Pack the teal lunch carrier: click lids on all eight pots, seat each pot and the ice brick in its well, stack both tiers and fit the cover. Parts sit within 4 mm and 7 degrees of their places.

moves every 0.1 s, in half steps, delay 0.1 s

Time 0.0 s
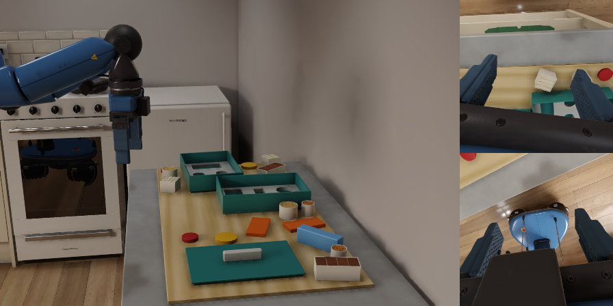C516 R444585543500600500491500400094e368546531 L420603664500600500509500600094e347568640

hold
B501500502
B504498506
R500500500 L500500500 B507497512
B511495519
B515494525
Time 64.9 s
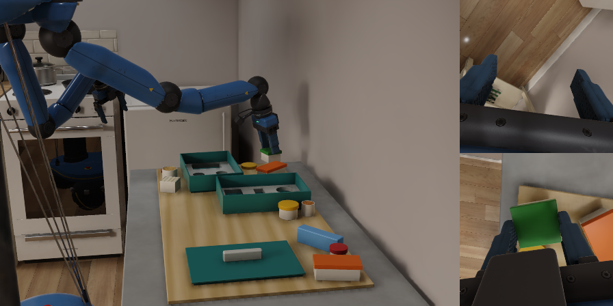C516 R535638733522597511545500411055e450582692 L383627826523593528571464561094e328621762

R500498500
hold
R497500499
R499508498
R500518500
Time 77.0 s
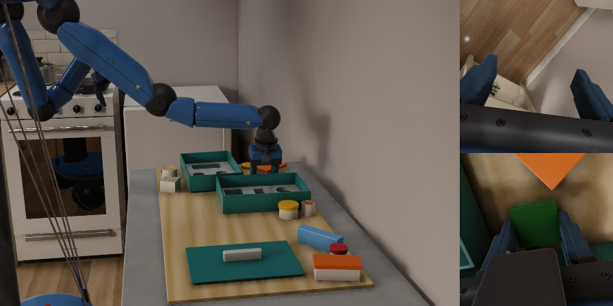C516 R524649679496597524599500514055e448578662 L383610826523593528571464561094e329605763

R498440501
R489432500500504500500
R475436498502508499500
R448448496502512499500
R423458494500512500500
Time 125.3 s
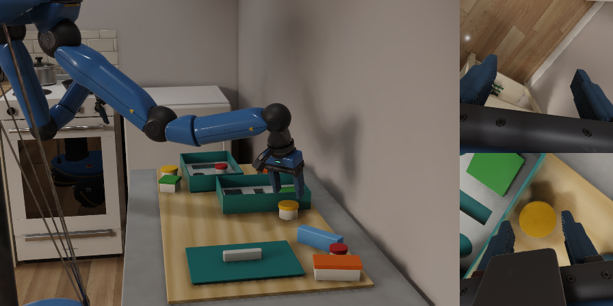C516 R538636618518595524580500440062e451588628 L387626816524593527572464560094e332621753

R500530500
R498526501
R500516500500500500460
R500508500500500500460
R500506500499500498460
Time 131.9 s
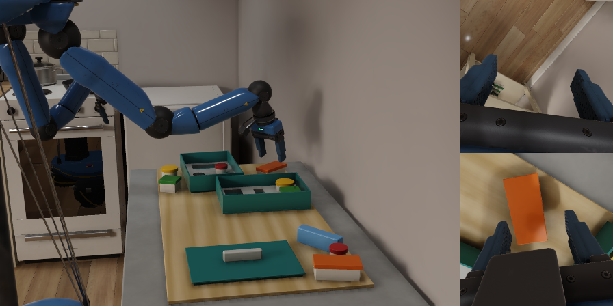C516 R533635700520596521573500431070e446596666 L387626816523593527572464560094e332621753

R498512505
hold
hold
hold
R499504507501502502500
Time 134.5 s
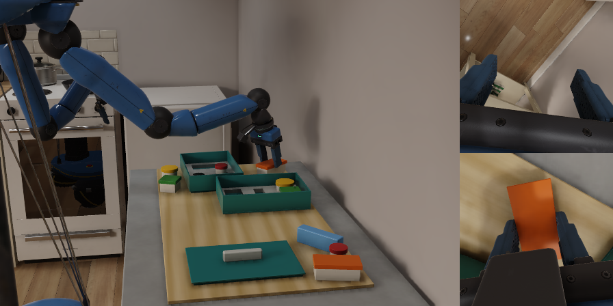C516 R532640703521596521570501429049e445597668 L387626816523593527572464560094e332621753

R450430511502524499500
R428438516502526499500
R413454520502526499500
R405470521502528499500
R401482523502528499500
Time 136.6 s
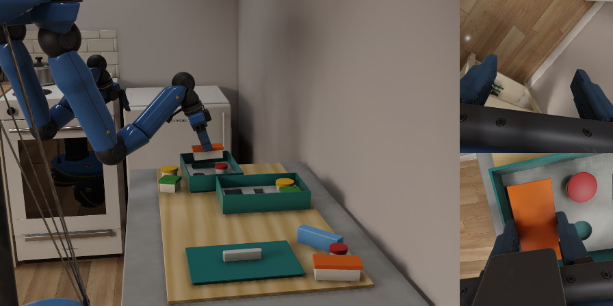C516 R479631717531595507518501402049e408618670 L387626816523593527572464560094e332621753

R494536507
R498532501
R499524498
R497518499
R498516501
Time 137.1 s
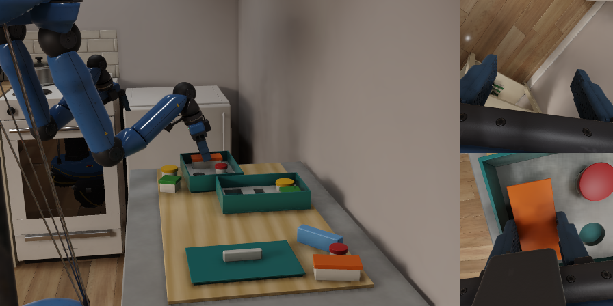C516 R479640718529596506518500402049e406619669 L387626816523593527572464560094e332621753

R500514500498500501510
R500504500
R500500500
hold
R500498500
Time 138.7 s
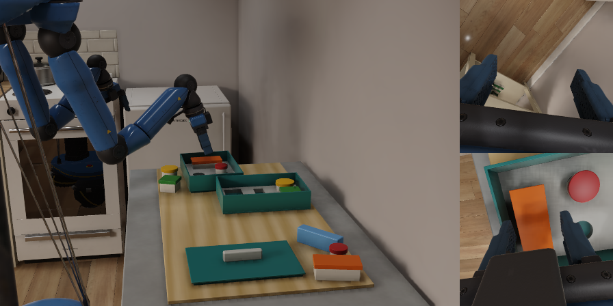C516 R481632715529596505518500402059e409617671 L387626816524593527572464560094e332621753

R558486423
R563488418
R564492416
R562494417500502500500
R563494418
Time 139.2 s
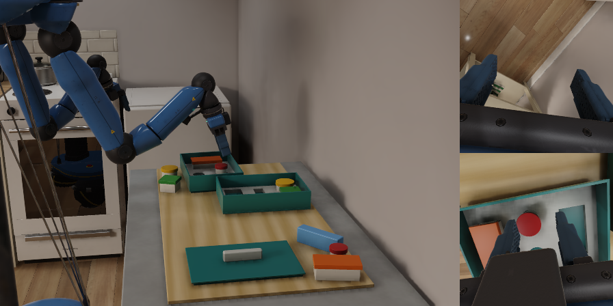C516 R497629694528596505517500402048e418615665 L387626816524593527572464560094e332621753

R563496418499502498500
R562496417
R562496417
R563496418500502500500
R562496417
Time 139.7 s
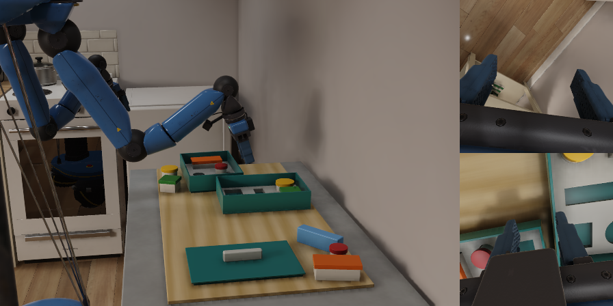C516 R514628671529596505516500401048e429611657 L387626816524593527572464560094e332621753

R564496416499502498500
R563498418
R563498418499502498500
R562498417
R561498419
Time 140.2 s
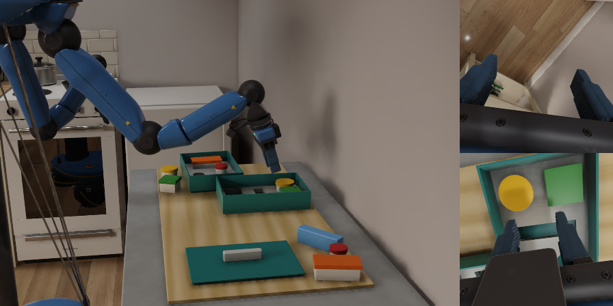C516 R532628648529596505515500401048e441602648 L387626816524593527572464560094e332621753

R554498429499502498500
R546498441
R532498458
R519498474
R509498490
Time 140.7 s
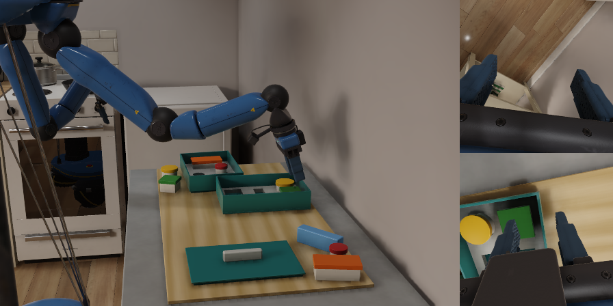C516 R546628629529596504514500401048e452591639 L387626816524593527572464560094e332621753

hold
hold
hold
R500500500
B499499500
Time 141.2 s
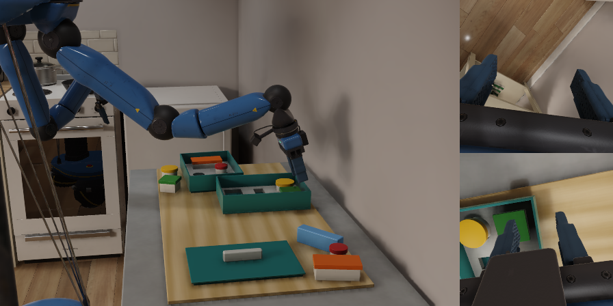C516 R547627628529595504514500401048e453590638 L387626816523593527572464560094e332621753

B497495500
B494489500
B491483501
B488477501
B485472500
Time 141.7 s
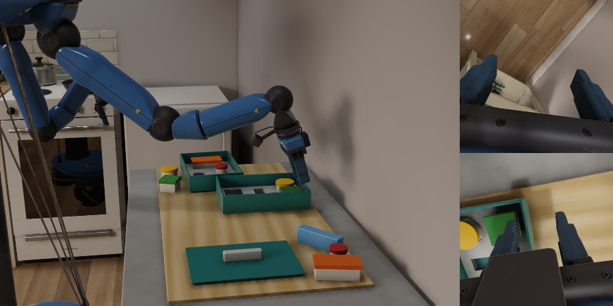C516 R548627622529595504514500401048e453590634 L388626811524593527572465560094e333621748

B482468500
B481465501
B479462501
B478459501
B477457501
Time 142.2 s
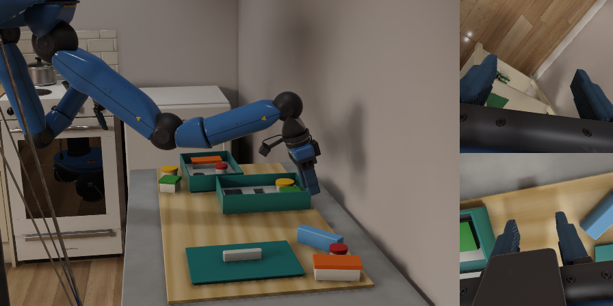C516 R551627601529595504514500401048e457590613 L391626788523593527571464560094e336621728

R501500497 B477457501
B477458501
B478459501
B478461501
B480463501
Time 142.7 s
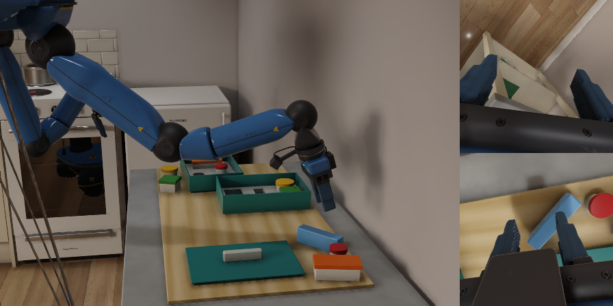C516 R556627574529595504514500401048e462590587 L395625762523593528571464560094e340621701

B482466500
B484471500
B486476501
B490480501
B493486500
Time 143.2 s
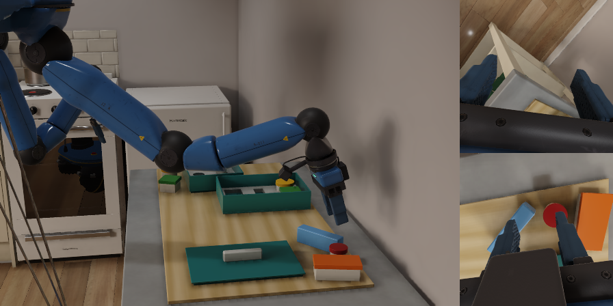C516 R560628556529596505515500401048e465590567 L398625743523593528571464561094e343621681

B495492500
hold
hold
hold
hold
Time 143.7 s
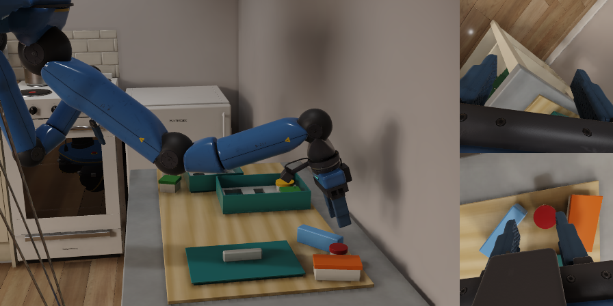C516 R560627553529595504515500401048e466590563 L398626740523593528571464561094e344621676

hold
hold
R499508494
R500516489
R500530489
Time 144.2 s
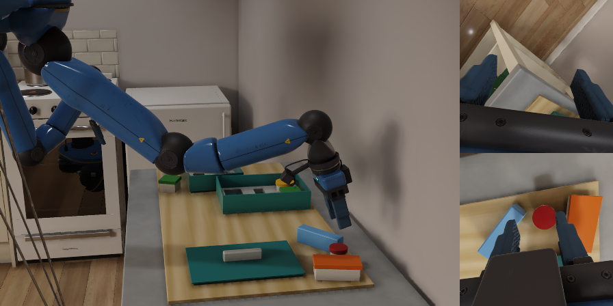C516 R560629552529596504515500401048e466590562 L398626740523593528571464561094e344621676

R499540494500502500500
R498538496
R499524498
R499512498
hold
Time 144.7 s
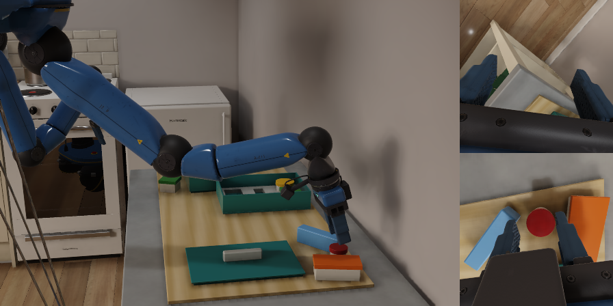C516 R560637551529596504514500401048e465591562 L398626740523593528571464561094e344621676

hold
hold
R497504497
R492512492
R495522493
R499528498
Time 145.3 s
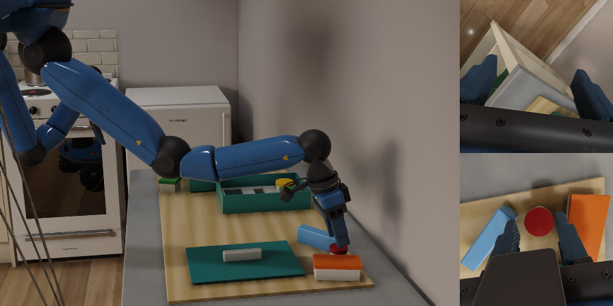C516 R559639550529596504514500401048e464592562 L398626740523593528571464561094e344621676

R498526501
R498516501500500500460
R500510500500500500460
R500514500500500500460
hold
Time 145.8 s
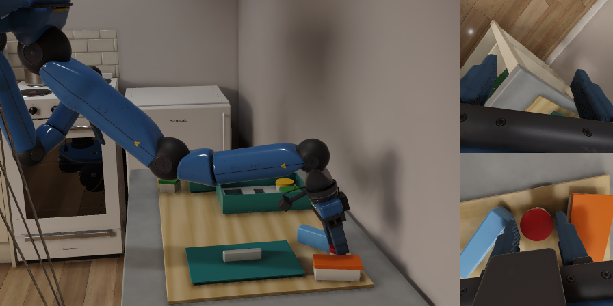C516 R559643550530595504514500401048e463592561 L398625740523593528571464561094e344621676

R500510500499500503490
R500510500499500503490
R500510500499500503490
hold
hold
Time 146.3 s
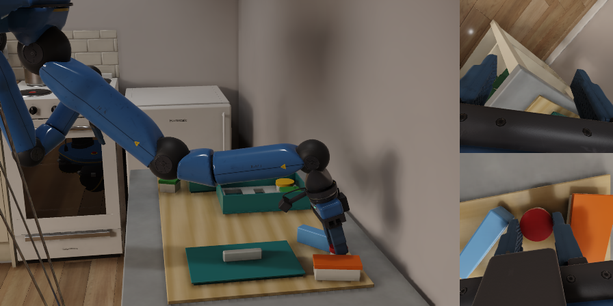C516 R559644550530595504514500401041e463592562 L398626740523593527571464561094e344621676

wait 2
R500502500500500500510
R500492500500500500507
R500484500
R500478500
R498474501
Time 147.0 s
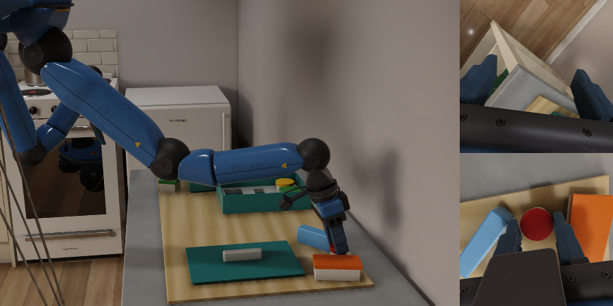C516 R559642550529595504514500401050e463593562 L398626740523593528571464561094e344621676

R498472501
R500482500
hold
hold
R500498500
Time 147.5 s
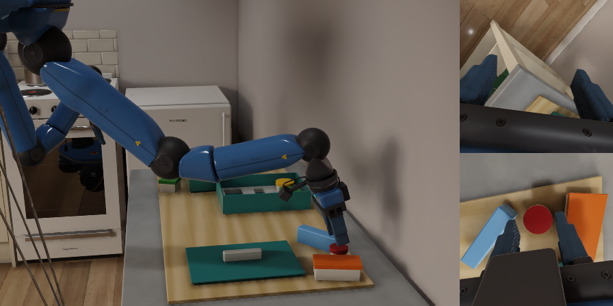C516 R559637550530595504514500401048e464592562 L398626740523593528571464561094e344621676

hold
hold
hold
R499508498
R501518497
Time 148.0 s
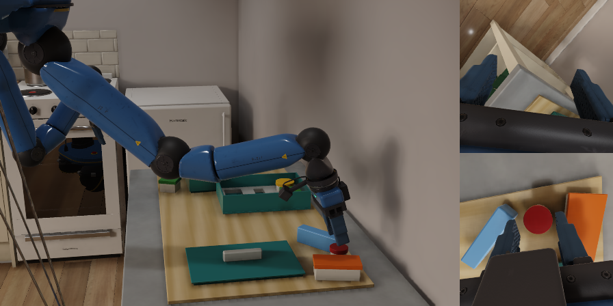C516 R559637550529595504514500401048e464592562 L398626740523593528571464561094e344621676

R500526500
R500528500
R500524500
R500514500500500500460
R498512501499500503460
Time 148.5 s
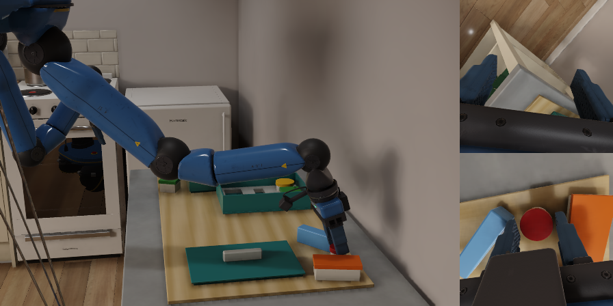C516 R559643550530595504514500401048e463592562 L398626740523593528571464561094e344621676

R498514501499500503460
hold
hold
R499514498499500503490
R499514498499500503490
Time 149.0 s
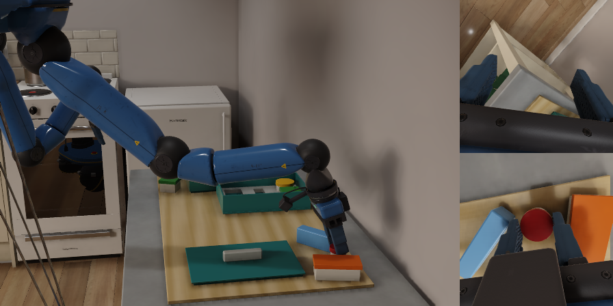C516 R559643550530595504514500401041e464592562 L398626740523593527571464561094e344621676

R499514498499500503490
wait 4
R499504498498500501510
R497496499498500501507
R500488500
R500480500
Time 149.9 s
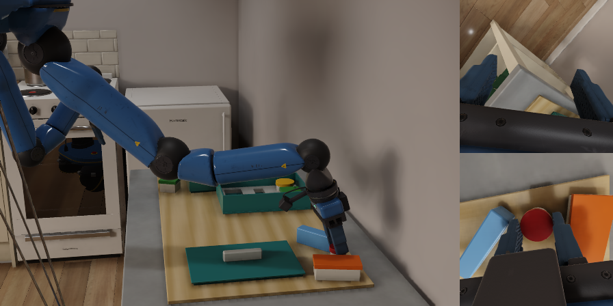C516 R559643550529595504514500401041e463592562 L398626740523593528571464561094e344621676

R500472500
R498470501
R498482501
hold
hold
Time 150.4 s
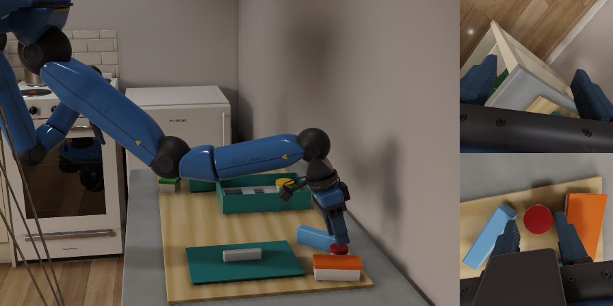C516 R559637550529596504514500401048e464592562 L398625740523593528571464561094e344621676

hold
hold
R501506497
R501516497501502502500
R502524499
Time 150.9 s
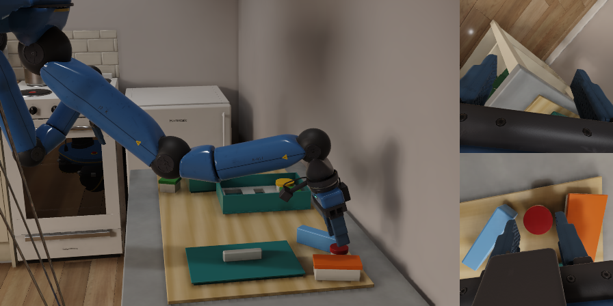C516 R559638550529596504514500401048e464592562 L398626740523593528571464561094e344621676

R502528499
R500522500
R498514501499500498460
R498512501500500500460
R498514501501500502460
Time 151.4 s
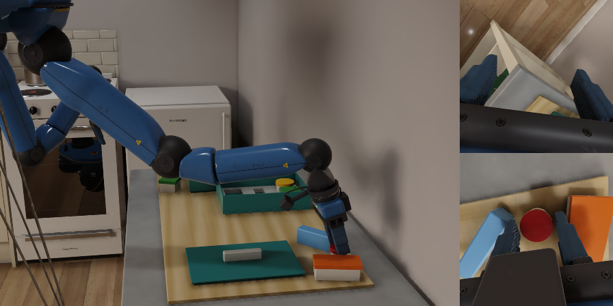C516 R560643550529596504513500401048e464592561 L398625740523593528571464561094e344621676

hold
R497514499
R499512498498500501490
R499512498498500501490
R499512498499500503490
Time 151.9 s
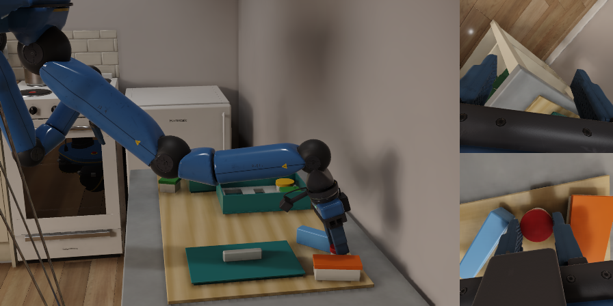C516 R559644550530595504513500401041e464592561 L398626740523593527571464561094e344621676

hold
hold
hold
hold
R499504498498500501510
R499494498498500501507
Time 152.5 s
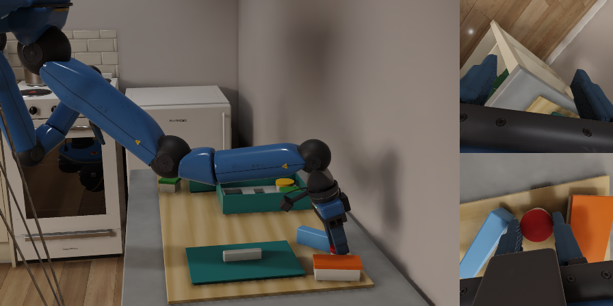C516 R559644550529596504513500401041e464591561 L398626740523593527571464561094e344621676

R500488500
R500480500
R498472501
R498470501
R500482500
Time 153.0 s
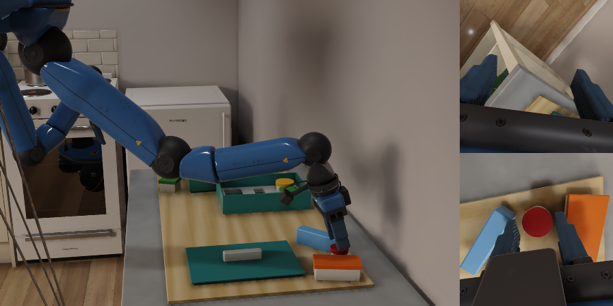C516 R559639550529596503513500401048e464592561 L398625740523593528571464561094e344621676

hold
hold
hold
R499506498
R499516498502498499500
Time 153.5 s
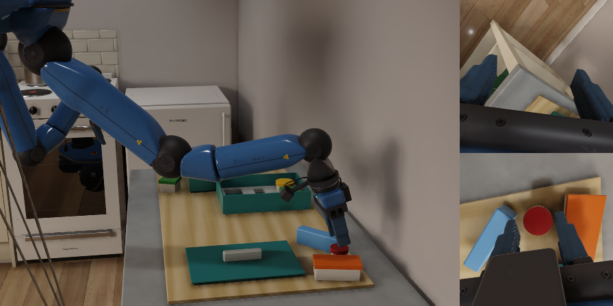C516 R560638550529596503513500401048e464591562 L398626740523593528571464561094e344621676

R499526498
R500532500
R500526500
R498514501
R498512501
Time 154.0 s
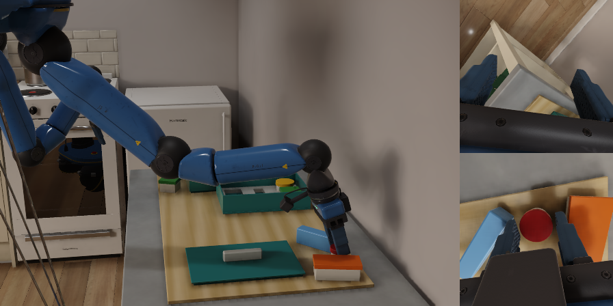C516 R560643549530595505514501401048e464592561 L398625740523593528571464561094e344621676

R498512501499500503500
hold
hold
R497504499499500503496
R497498499
R500496500
